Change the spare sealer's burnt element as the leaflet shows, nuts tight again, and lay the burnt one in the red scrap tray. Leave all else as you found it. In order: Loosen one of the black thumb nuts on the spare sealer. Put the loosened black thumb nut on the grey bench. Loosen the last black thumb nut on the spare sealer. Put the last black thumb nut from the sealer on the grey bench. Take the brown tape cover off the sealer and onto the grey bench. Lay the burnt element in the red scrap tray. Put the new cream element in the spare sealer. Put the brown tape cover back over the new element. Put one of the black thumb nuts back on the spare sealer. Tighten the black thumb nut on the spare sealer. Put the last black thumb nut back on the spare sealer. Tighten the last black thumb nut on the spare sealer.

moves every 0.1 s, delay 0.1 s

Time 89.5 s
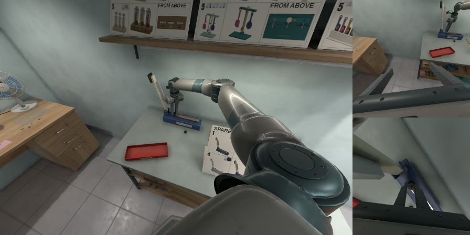C543 R501662432498600501587501549023e561573372 L357600270508563577600491497128e371601148 E464543

hold
hold
hold
R501491499500503500500
R500484499500508500500
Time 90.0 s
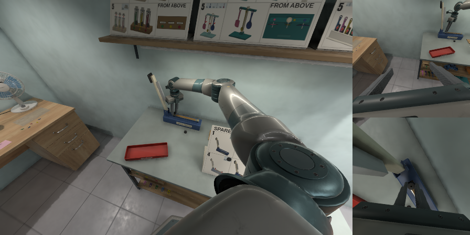C543 R501661432498600501585501552023e561573372 L357600270508563577600491497128e371601148 E464543

R494475494500523500500e498486503
R485472487500539500500
R475478478500552500500
R469487471499557499500
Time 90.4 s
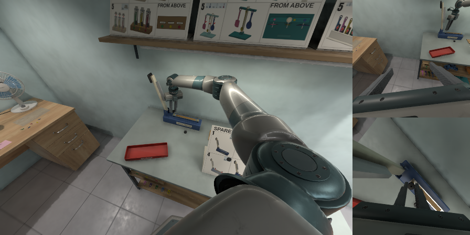C543 R498654430498600502596501527023e562570372 L357600270508563577600491497128e371601148 E464543

R474495465499558499500
R486498460499559500500e504500500
R505501458499560500500e521499498
R524504461499563501500e537498495
